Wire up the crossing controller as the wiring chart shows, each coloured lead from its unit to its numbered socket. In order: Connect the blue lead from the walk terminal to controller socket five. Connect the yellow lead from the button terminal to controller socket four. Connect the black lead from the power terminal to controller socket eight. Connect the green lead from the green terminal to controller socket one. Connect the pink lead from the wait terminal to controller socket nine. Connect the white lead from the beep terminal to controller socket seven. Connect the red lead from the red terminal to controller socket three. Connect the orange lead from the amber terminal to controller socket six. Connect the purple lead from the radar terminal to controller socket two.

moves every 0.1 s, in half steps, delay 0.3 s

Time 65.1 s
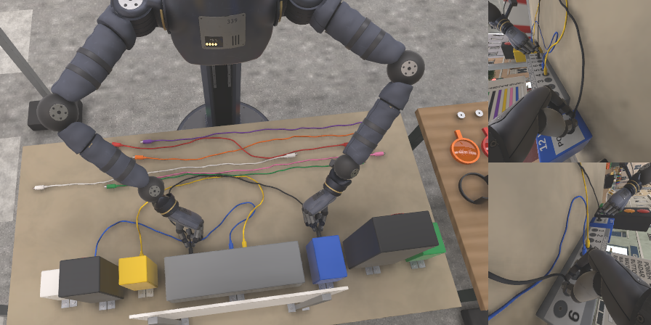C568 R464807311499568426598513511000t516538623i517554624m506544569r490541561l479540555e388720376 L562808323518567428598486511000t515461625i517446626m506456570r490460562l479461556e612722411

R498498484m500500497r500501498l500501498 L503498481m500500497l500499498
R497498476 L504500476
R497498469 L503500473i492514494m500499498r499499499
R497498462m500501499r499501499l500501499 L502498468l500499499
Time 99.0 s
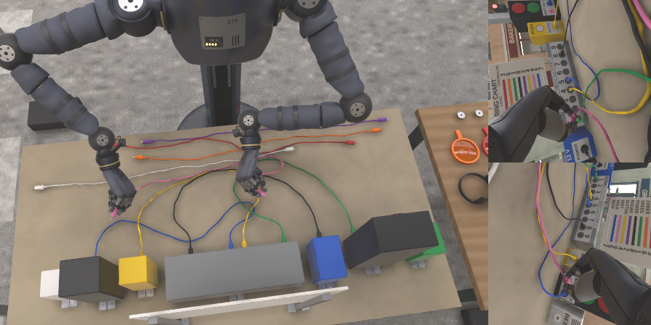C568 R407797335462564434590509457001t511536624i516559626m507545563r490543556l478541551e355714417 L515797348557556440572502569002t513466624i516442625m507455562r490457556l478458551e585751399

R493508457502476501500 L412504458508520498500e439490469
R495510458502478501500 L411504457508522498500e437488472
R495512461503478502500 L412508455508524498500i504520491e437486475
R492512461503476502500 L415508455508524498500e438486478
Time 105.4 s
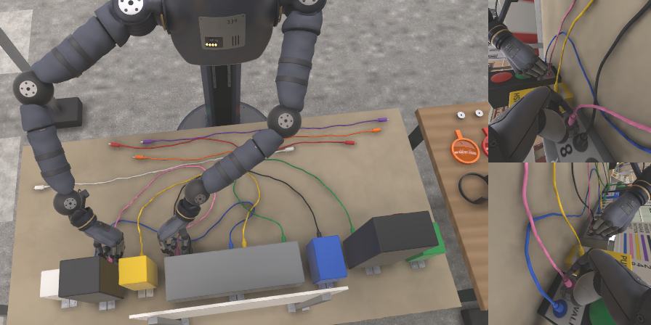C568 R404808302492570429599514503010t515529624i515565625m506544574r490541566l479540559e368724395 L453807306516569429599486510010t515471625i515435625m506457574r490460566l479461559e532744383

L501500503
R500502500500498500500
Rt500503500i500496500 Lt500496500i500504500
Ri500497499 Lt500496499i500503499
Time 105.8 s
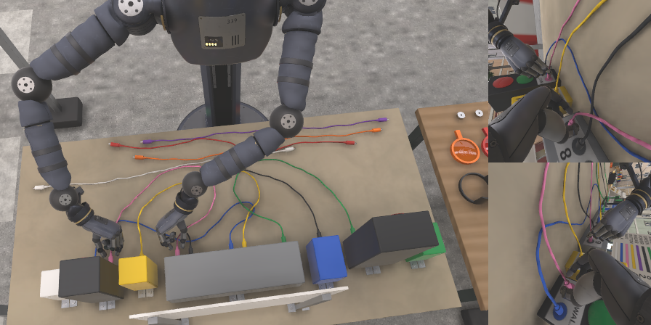C568 R404807305498568426598514511011t515529624i515565625m506544574r490541566l478539560e366725399 L453807310518568429598486511010t515471625i515435625m506457574r490460566l479461559e534746383

R500498500t501508498i501493498m500500498r500500498l501501498 Lt501491498i501508498m500499498r500500498l500500499
Rt500499500i500499500m500499500r500499500l501500500 Lt500498500i500502500m500499500r499500500l501500500
Rt501504499i501496499m500500499r500500499l501500499 Lt500495499i500505499m500500499r500500499l500500499
Rt501507498i501492498m500500497r500500497l500500498 Lt500491497i501509497m500500497r500500497l501500497
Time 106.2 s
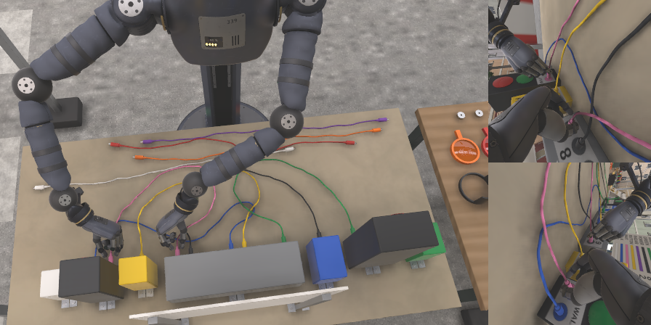C568 R404808305499568426598514511007t515531624i515562625m506544574r490541566l478539560e366726399 L453807310518568429598486511005t515468624i516438625m506457574r490460566l479461559e534746383

Rt500498501i500502501m500500501r500500501l500500501 Lt501487496i502512496
Rt500502500i500499500m500500501r501500500l500501500 Lt501490497i501508497m500500497r500500497
Rt500507498i501494498m500500498r500501498l500501498 Lt501493498i501506498m500500497r500500497l501499498
Rt501512496i502488496m500500497r500500497l501500497 Li501505499m500500497l501499498
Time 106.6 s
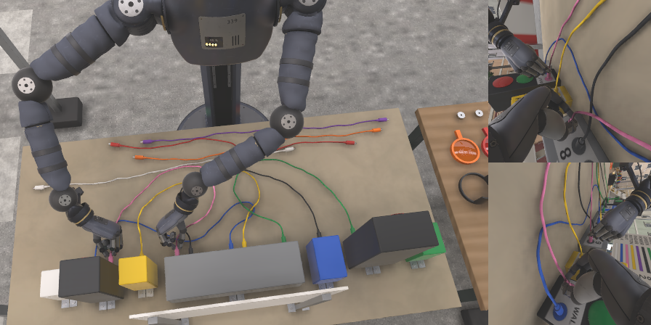C568 R404807305499568426598514511000t516537623i516556623m506544572r490540564l479539558e366725399 L453807310518568429598486511000t515462623i516444623m506456571r490460564l479461557e534746383

Rt499496502i499505502m500500501r500500502l500499502 Lm500500497r500500497l500500498
Rt500500501i500501501r500500503l500499503 Lt501490497i502509497m500500497r500499497l500500498
Rt500507498i500495498m500500499r500501500l500501500 Lt501489496i502510496m500500497l500500498
Rt501514495i502487495m500500497r500500497l501501497 Lt501488496i501510496m500500497r500499498l500499498
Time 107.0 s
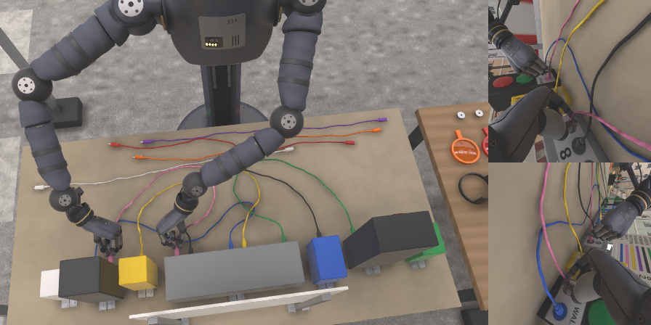C568 R404807305499568426598514511000t516538623i517555624m506543571r490540563l479540556e366725399 L453807310518568429598486511000t516462623i517445624m506456568r490460560l479460554e534746383

Rr500500497 Lr500499498
Rm500500497r500500497l501500498 Lm500499498l500499499
Rm500500497r500500497l500500498 Lr499499499l500499499
Rm500500497l500500498 Lr499499499
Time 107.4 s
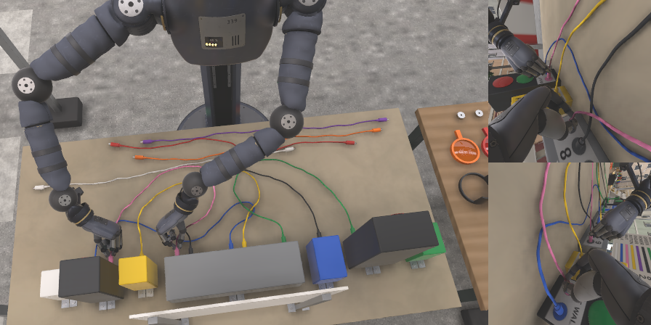C568 R404807305499568426598514511000t515539623i516556624m506544571r490541563l479540557e366725399 L453807310518568429598486511000t516462623i517445624m506456564r490459558l479460552e534746383

Rm500500497r500500497l500500498
R503498499m500500497l500501498 Lr500499499
R504496498 L502500497
R503496492m500500497r499501498l500501498 L503500495
R501496488 L506500492
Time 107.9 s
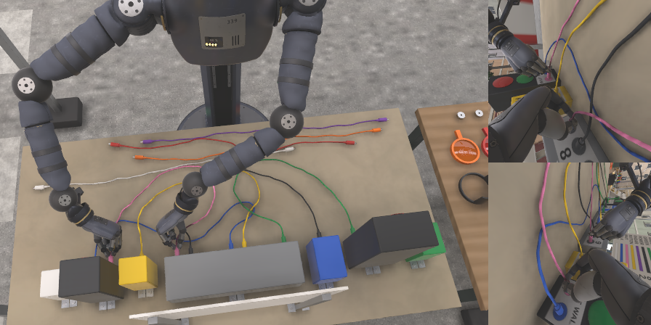C568 R404807305499568426598514511000t515539623i516555624m507544567r490540560l479540554e366725399 L453807310518568429598486511000t516462623i516445624m506455563r490458556l478459551e534746383

R499496483 L507502486
R501498477m500501499r500501499l500501499 L510502478
R503498471 L512502472
R503498466 L515504467
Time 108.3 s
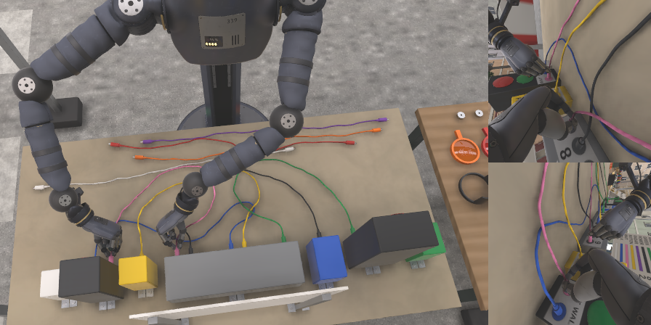C568 R404807305499568427598514512000t516539623i517555624m507544564r490541557l478541552e366725398 L453807310517568429598486511000t516462623i516445624m506455563r490457556l478459551e534746383

R505498465 L517506463
R504502469 L517508468498498499500
R501502481 L512506482
R501504496 L504506493
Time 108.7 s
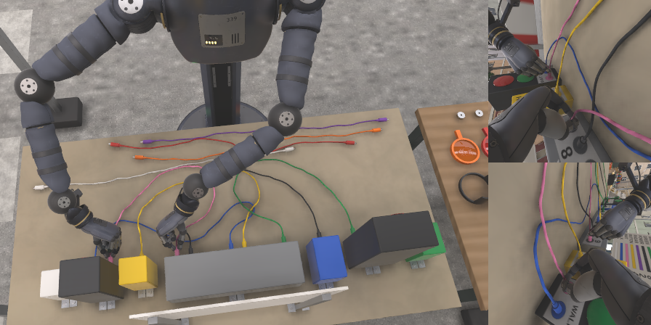C568 R404807304499568427598514512000t518539623i517555624m507545563r490542556l478542551e368726396 L453806309517568429599486510000t519462623i516445624m506455563r490457556l478459551e532745383

R499504497 L503506495
R501504496 L504504493
L504502493
hold
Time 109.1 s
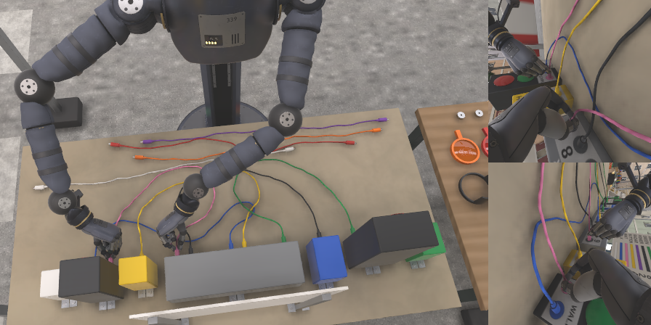C568 R404806303499568427598514512000t518539623i517555624m507545563r490542556l478542551e368726397 L453806308517568428598486511000t519462623i516445624m506455563r490457556l478459551e533745383

R502502494r500501499
R499500497t499506498i501495498m500500502r500500501l500499501 L502502497t498493497i501505498m500500502r500501502l500501501
R500500500t498497500i499503500m500499507r500499504l501499503 L500500500t497502500i499497501m500501504r500502506l501502505
R501498503t498491501i499509501r500499506l501497506 L499498502t497508501i499491502m500503508r500503507l501503506
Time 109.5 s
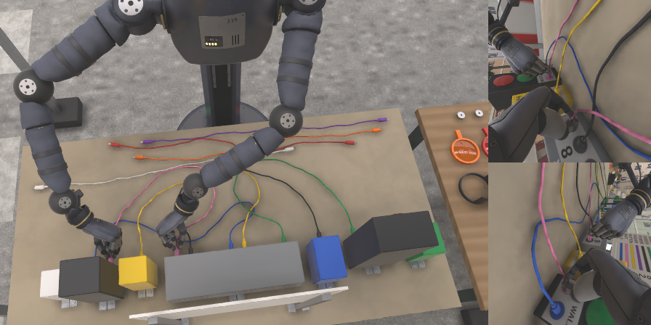C568 R405806303499568426598514512000t517539623i517555624m507545563r490542556l478542551e367726397 L453806309518567428598486511000t518462623i516445624m506455563r490457556l478459551e533746383

R499494504500502500500t498490502i498509502m499499509r500499505l501498507 L499494504t497509501i498490501m500501509r500501507l501501507
R497482512t499492501 L504482515500498500500t498508501i499493501
R492472519498506499500m500499503r500500502l500500503 L509470526499494502500t500504500r500499503
R489470524498516496500t500499500m500500502r500500502 L517468533497486501500t500501500m500500502r500500502l500500501e530504498
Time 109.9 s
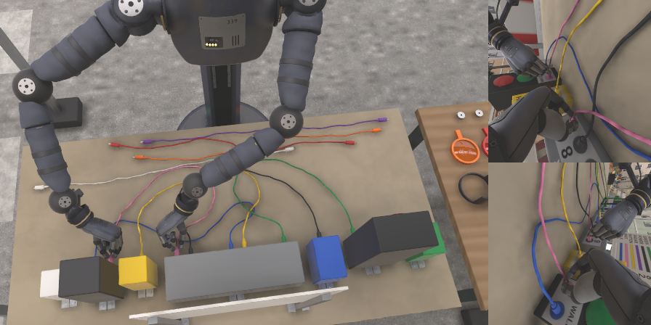C568 R404806304499568426598514511003t516534623i516560624m507544569r490541561l479540555e367725398 L453806309518567428598486511003t516466624i516440625m507457569r490460562l479461556e533746383

R489474524496524495500r500500502 L525474538496476502500e528512505
R485480526494530494500m500501501r500500502 L535476545493468503500
R478480529492534494500 L544476553491464503500i500501500
R473482533490534493500r500499501 L555478561489464502500
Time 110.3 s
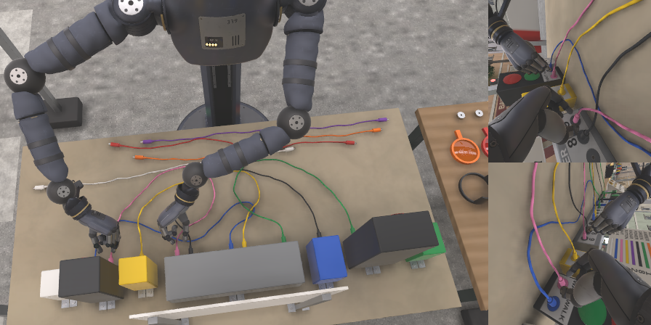C568 R402801308493567426599512502011t515528624i515565626m506543574r490541564l479539559e363721403 L456800315523567429597487519011t515472624i515434626m507457574r490459566l479461559e539746383

R469484535488534492500r500499501 L564480567489464502500
R466486537490534493500 L569484570490464501500
R461486537490534493500 L570490571491466499500e530526523
R459488535489534495500 L571494570491468499500e530524523
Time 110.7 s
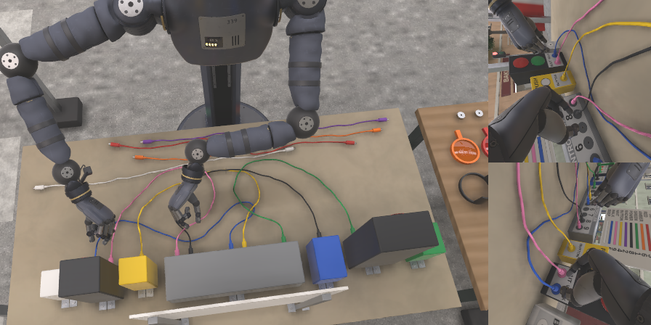C568 R396797314478563425597506476011t515529624i515565626m506544574r490540566l479539559e357719413 L467795327539563433589492544011t515472624i515435626m507457574r490460566l479461559e546752387

R458490537491534496500 L574496569494468498500e529526524
R457492539491534496500 L577498568497468498500e530526527
R453494541492536494500 L577500568497468498500e529524529
R451496541492536494500 L577504568498468499500e529522532
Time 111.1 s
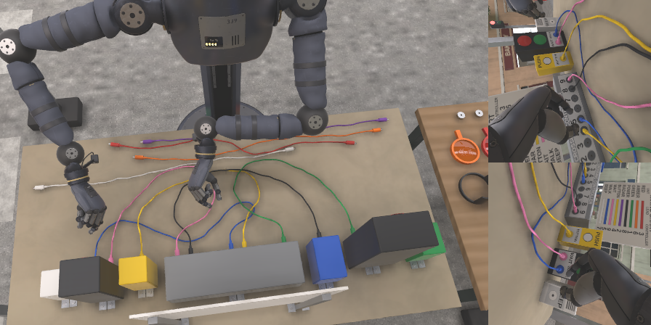C568 R387794323461559429588500452011t515529624i515565626m506544574r490540566l479539559e353720425 L483792343554559440575497566010t515472624i515435626m507457574r490460566l479461559e554759392

R449500540493536496500 L575506567500470500500e531522533
R449504540496536495500 L576506566502470501500e532524538
R449504540498536496500 L576508566503468499500e529548572
R447504539498536496500 L576510566504468501500e522576618
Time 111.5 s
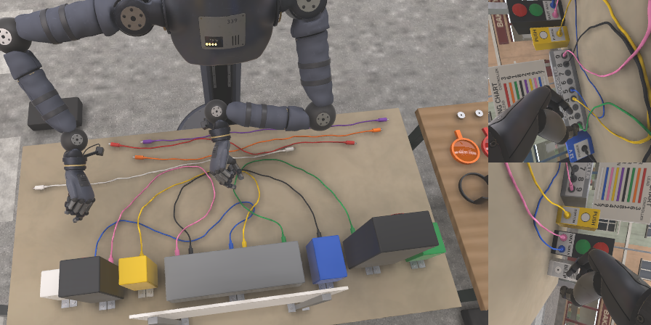C568 R377792331447556436574493433011t515529624i515565626m506544574r490540566l479539559e352715430 L499792356565558452560499580010t515472624i515435626m507457574r490460566l479461559e562764399

R448506538499536494500 L578514567506466502500e516576641
R448506538502536494500 L577518564505466503500e511556635
R451508534502536494500 L574520559505466503500e508538621
R456512530501536491500 L568522553507464504500e502526605
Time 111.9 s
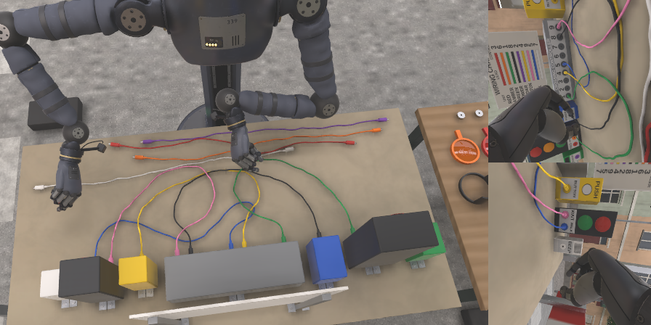C568 R364793341433558454549488414011t515529624i515565626m506544574r490540566l479539559e351711432 L518794373574561472537498593010t515472624i515435626m507457574r490460566l479461559e569774415

R454514529503534492500 L561524546506464506500e498516590
R448518535506526492500 L550526536503466507500e490512575
R444526537508514491500 L539526528502468504500e482510560
R449534536507506493500 L525524519501472503500e472510546
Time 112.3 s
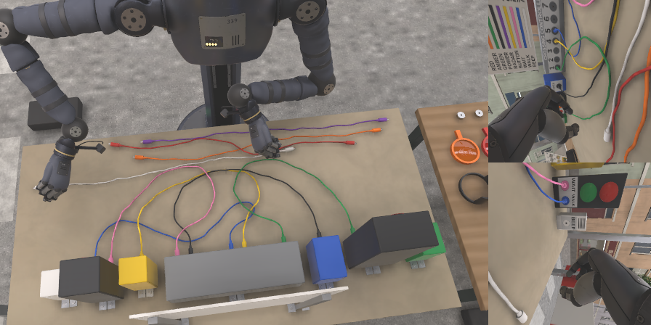C568 R354795349427562471527487405011t515529624i515565626m506544574r490540566l479539559e351710433 L532797385576565492514496599010t515472624i515435626m507457574r490460566l479461559e571784442

R461538529505502496500 L517522511499476502500e467508538
R474534517502500497500 L508520506500484500500e471506529
R488528507 L503516502500490500500e479504520
R499516502 Le489502509
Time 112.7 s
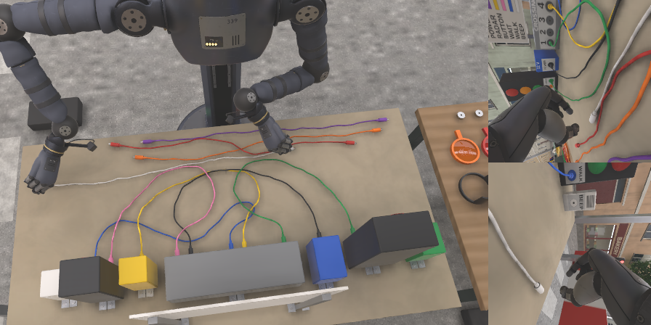C568 R341802358428567484513491401011t515529624i515565626m506544574r490540566l479539559e351707434 L542804393572568513488495599010t515472624i515435626m507457574r490460566l479461559e567786456

R502504501 L500502500
hold
hold
R499508504502498501500 L503510502
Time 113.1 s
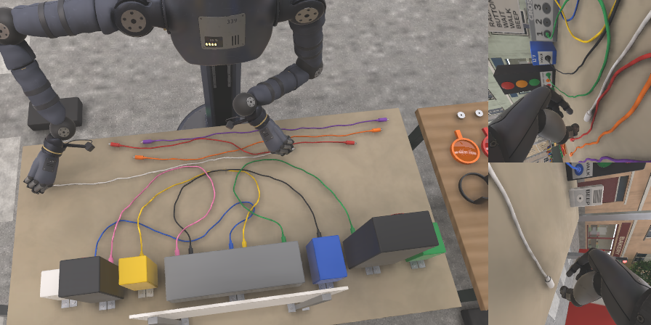C568 R339807360429568485513491401011t515529624i515565626m506544574r490540566l479539559e351710434 L542806394571568518481495598010t515472624i515435626m507457574r490460566l479461559e563787461

R499518509 L508520503500498500500e494500520
R499526509500498500500 L508526503500496500500e482502531
R498528506 L505528503e476502532
R501528503500498500500 L503528502498498499500e479500527
R500524500t500504500i501494500 L502524501t500496500i501506500e485498519
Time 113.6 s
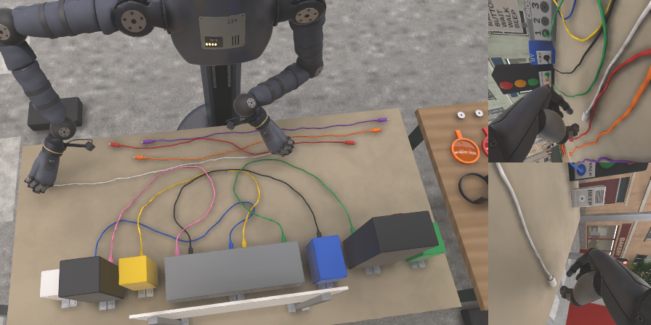C568 R339809360428568484514492401011t515529624i515565626m506544574r490540566l479539559e351711433 L543809394571568518480495598010t515472624i515435626m507457574r490460566l479461559e562787463

R502520501t500505500i501493500 L500518500500500500500t500495500e492498512
R500512500t500505500i501493500 L500514500i501507500
R500506500t501505500i501493500 L500508500t500496500i501507500
R500504500t502505500i500498500 Lt501495500i501507500
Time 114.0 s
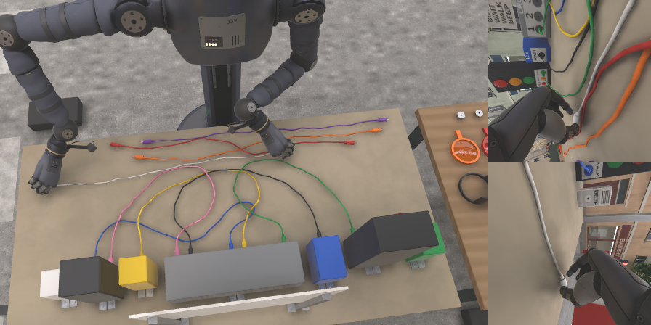C568 R339815361429568483515492401010t515529624i515564626m506544574r490540566l479539559e351715432 L544814394571568519478495598009t515471624i515436626m507457574r490460566l479461559e558787468

Rt502505499i501493498 Lt501498500i501504499
Rt504514495i503484493m500500497r500501498l500500498 Lt502488497i503515495m500500498r500500499l500500499
Rt505522491i505476489r500500497l501500497 L502504501t503478492i505524490m500500497r500500497l501500497
R500498500t505524490i504476489m500500497 L502500501t504472489i506529487m500500497
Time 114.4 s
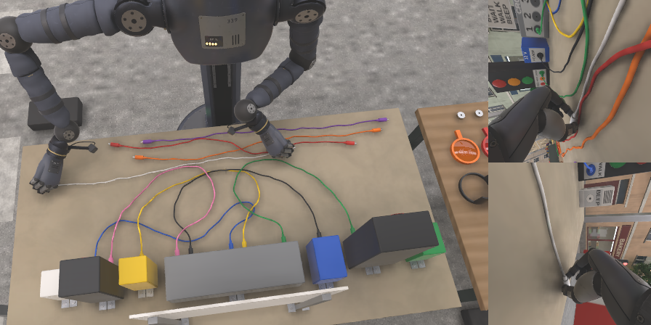C568 R339816361429568483515491402003t513533625i516559627m506544574r490540566l479539559e351716432 L544816394571568519478495598003t514468625i516442627m507457574r490460566l479461559e557787469

R501484498t505525490m500500497r500500497l501501497 L498484499m500500497r500500497
R502468497500498500500t505521492i504480491m500500497r500500497 L493468496500502500500m500500497r500500497l501500497
R506462494501490503500t503514496i501486495m500500497l500500498 L488462492500512500500t503480493i504521492m500500497
R507464493504482505500t504511497i501489496m500500497r500500497l500500498 L483464489501522498500t502486496i502514495m500500497r500500497
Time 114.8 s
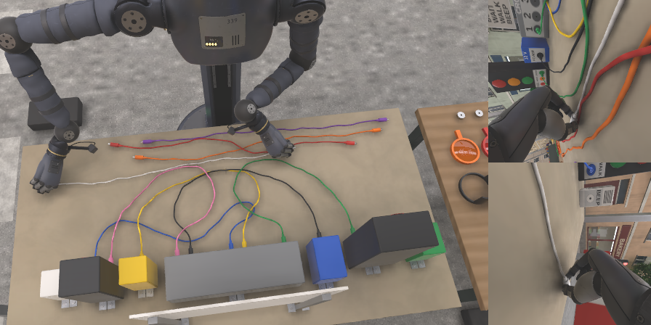C568 R339816361429568483515492401001t513534624i516556625m506544572r490540563l479539557e351716432 L544816394571568519479495598001t514466625i516444626m507457572r490460564l479461557e557787469

R511464488504474508500t503512497m500500497l500500498 L473466482501530496500m500500497r500500497l500500498
R514466483506470509500m500500497r500501497l500501498 L465468474501534496500m500500497l500500498e501502488
R516470480506468509500m500500497l500501498 L457470467499534494500m500500497r500499497l500499498
R519472475503468509500 L452474460497534493500
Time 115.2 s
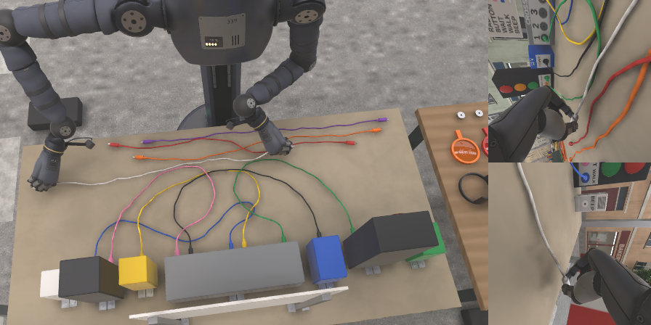C568 R340809360429567479522493403002t514534624i516557626m506544568r490540560l479540554e351710434 L542808392573568513487495599001t514466625i516444626m507457568r490460561l480461554e558787467

R524476471503468509500t502515495i502486495m500501498r499501498l500501499 L447478457496536492500m500499498l500499499
R525480466505468511500t502512496i502489496m500501498l500501499 L443482452494536494500
R526484465505468511500 L439486447494534494500m500499498r499499499l500499499
R527488460503468509500t501515495i502486495r500502499 L437488443494534494500t503484495i503516494m500499499
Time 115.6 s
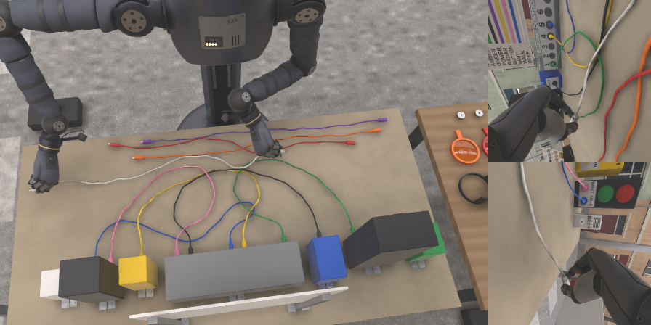C568 R343802355431563465545499411002t514533625i516557626m507544565r490541558l479541552e350704435 L532801384576564493513495599001t514467625i516444626m507457565r490459557l479460552e557788462

R529492457504468508500t502517494i503484494 L433490438496536495500r499499499
R530494455506468509500t502520493i503482493 L430494436498536499500t502482494i503518493r500498499l500499500e491498441
R531496453506468509500t503517494i503484494 L431498434500536500500t502479493i503520492
R531498451506468509500t503519493i502482492 L433500431501536498500t503477492i504523491
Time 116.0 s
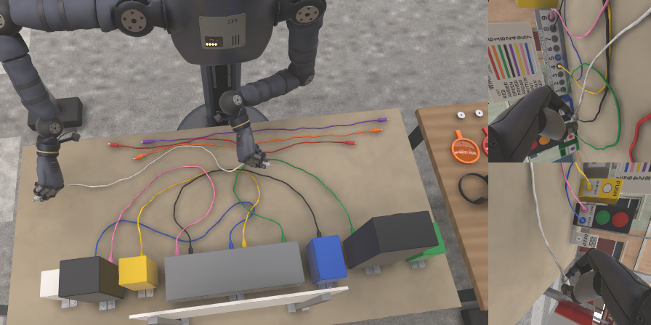C568 R349798346436559450565507424002t514533624i516557626m507545563r490542556l478542551e350704435 L519798372575559470538498592002t514467625i516444626m507455563r490459556l479459551e555788453

R531502451506470509500t503521492i502479491 L433502431504536501500t504475491i504525489
R531504451506470509500t504523491i503477490 L436504430506536502500t507474490i500527487
R529506450509468508500t504521492i500479491 L439506430507536500500t509474490
R527506448509468508500t507517494i497482492 L443508431509536501500
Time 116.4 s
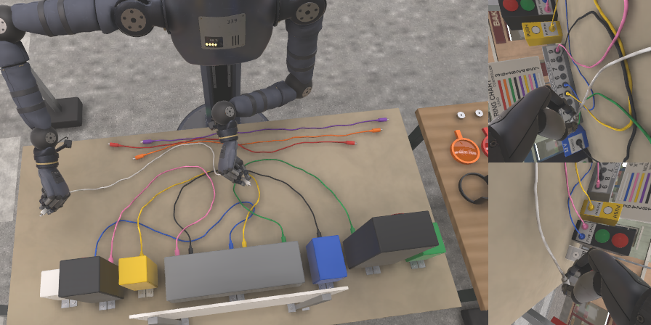C568 R356797335446557438581515443002t514534624i518557626m507545563r490543556l478542551e351708433 L503797357566557451562497578000t512465624i521445627m507455563r490457556l478458551e551787440

R526510450509468508500t509515496i503484494 L447510431511536502500t510473489i505526487
R526514450509468508500t509518494i503482492 L451512433510534499500
R522512450508470510500t507516495i503484494e522558467 L457514435510534499500
R520514453508470510500t503512496i502489496e527556460 L462516438510536499500
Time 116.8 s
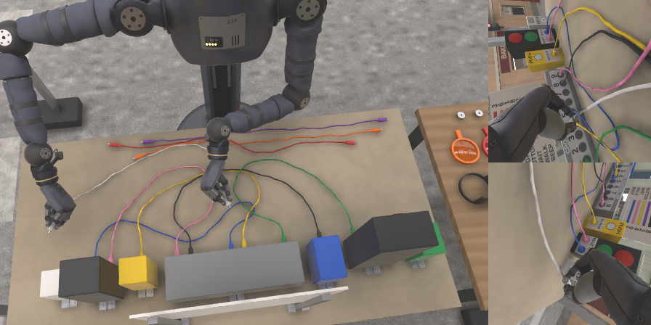C568 R363799324458558430591524465001t510535623i516557626m507545563r490543556l478542551e352718428 L488798341551560438581492559001t511466624i516445626m507455563r490457556l478458551e548784426

R516518458506470509500t501512496 L471516442507536500500
R515516457504472508500t500512496 L478518449506532499500
R512514465506478506500 L487516458504526501500
R507512471504484505500 L492514466503522499500
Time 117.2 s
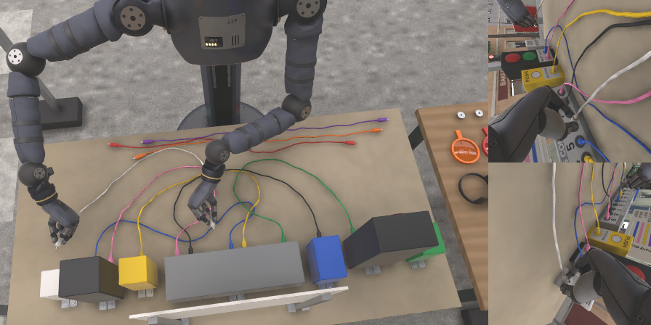C568 R368802313471560426594532489002t517534624i516557626m507545563r490543556l478542551e357730420 L477801326534564431593488535001t514466625i516445626m507455563r490457556l478458551e547777412

R504512476502492504500 L498512470502512501500
R504510479 L500510476t504480493i503519492
R503504488500500500500 L499506487t503486496i502513496m500500499
Rt499512497 Li502514495
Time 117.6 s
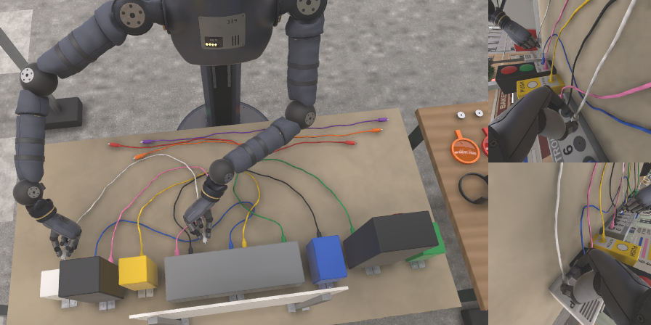C568 R371805305481561424593536506002t516534624i516557626m507545563r490543556l478542551e364737411 L473805317522566428598486517001t515466625i516445626m507455563r490457556l478458551e549770402

L502500501
hold
R500500500
hold
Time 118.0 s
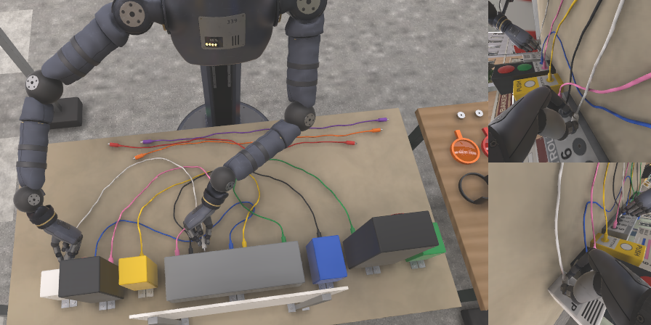C568 R372807301482562423592537508002t516533624i516557626m507545563r490543556l478542551e366739407 L473807313519566427598486513002t515466625i516444627m507455562r490457556l478458551e547768400

R501500496 L501500496503504499500
R501500491500498500500 L500498486506510499500
R503500488 L501494481504510501500
R504500486500498500500 L502496482
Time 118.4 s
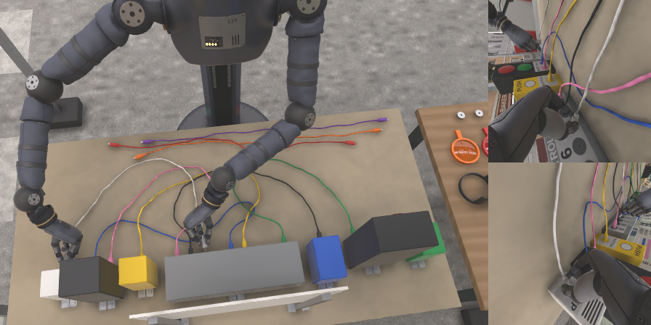C568 R372807301482562423592537508002t514534625i516557626m507545563r490543556l478542551e366739407 L473806313519566427598486513002t516467625i516444626m507455562r490457556l478458551e548768400

R502500489 L503500488
R502498489 L501500491
R501500491 L501498491
R502502489 L503500488t501483494i503516494m500500501
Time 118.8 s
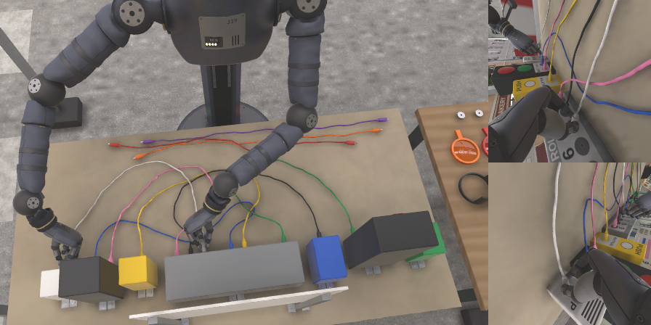C568 R372807299483562423592537509002t514534625i516557626m507545563r490543556l478542551e368740404 L473806310515568428599486507002t516467625i516444626m507455562r490457556l478458551e548765397

R502500489 L505502489t500480493i503519493
Rt500513496i502487496 Lt500478492i504521491
Rt500516494i502485494 Lt499477491i504524489
Rt501518493i503482493 Lt499475490i505526488
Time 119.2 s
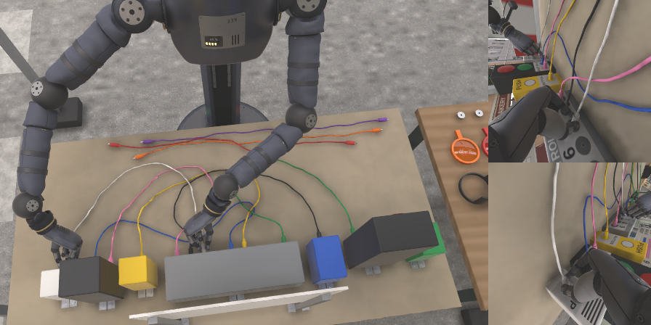C568 R372807297483562423592537509002t514534625i516557626m507545563r490543556l478542551e370741402 L473806308515568429599486507002t517467625i516445626m507455562r490457556l478458551e547764396

Rt502520492i504480491 Lt499474489i505527487
Rt502523491i504478490
R501500491t502525490i505476489 L506502492
R502502487 L505502489
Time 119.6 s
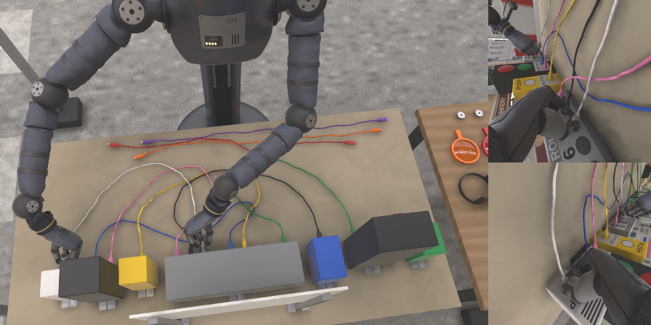C568 R372807297483562423592537509002t514534624i516557626m507545563r490543556l478542551e370741402 L473806308515568428599486507001t517466625i517445626m507455563r490457556l478458551e547764396

R503502485 L506504487
R503502485 L507504486
R503502485 L507504486
R503502485
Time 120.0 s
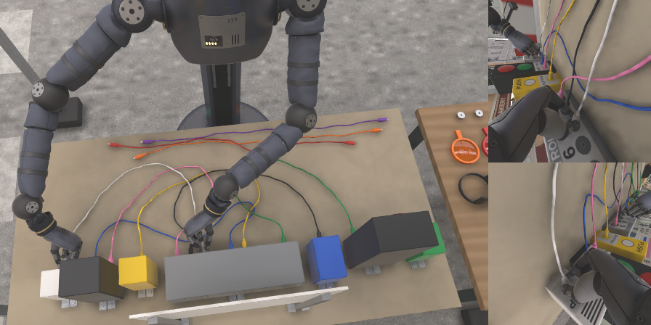C568 R372807297483562423592537509001t514534624i516556625m507545563r490543556l478542551e371741401 L473806308515568428599486507000t517465625i517445626m507455563r490457556l478458551e547763395

hold
hold
L504504493
L503502502503500499500t498475490
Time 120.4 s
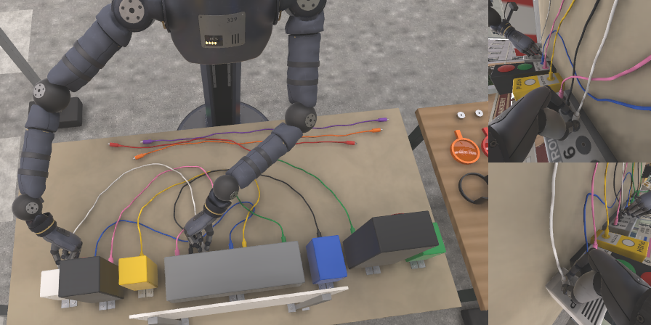C568 R372807296483562423592537510001t514534624i516556625m507545563r490543556l478542551e372741400 L473806308514568428599486507000t517465625i517445626m507455563r490457556l478458551e547763395

L502502508
L498500513
L497500512t501482494i503520492m500500499
L497502508t505490497i501510496
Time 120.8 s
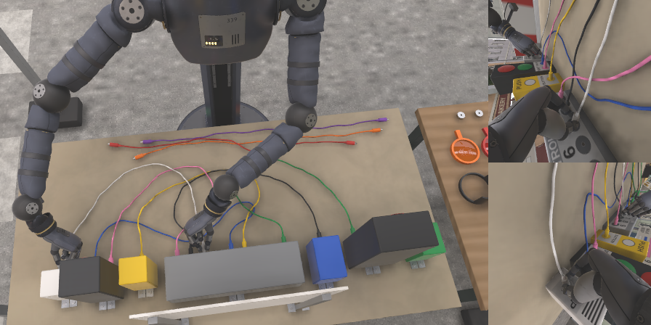C568 R372807296483562424592537510001t514534624i516556625m507545563r490543556l478542551e372741400 L473806309515569429599486507000t516465625i517445626m507455563r490457556l478458551e548763396

Lt506488496i502512495
L498502499502498501500t506484494i503515493
Rt500524490 L499502497t506481493i504518491
Lt506479492i504520490
